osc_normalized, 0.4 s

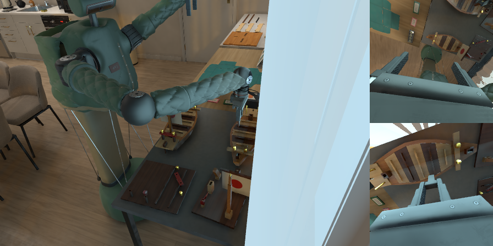R 834 -30 195, -1 -1 -100, -2 -100 1, 29. L 523 198 623, 0 0 -100, 14 -99 0, 110. Camera 1042 -1044 907, -36 73 -58, 92 39 -8

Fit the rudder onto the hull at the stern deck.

[0.060, 0.592, -0.063, -0.001, -0.005, 0.022, 1.00, 0.000, -0.001, 0.000, 0.000, 0.000, 0.000, -1.00]
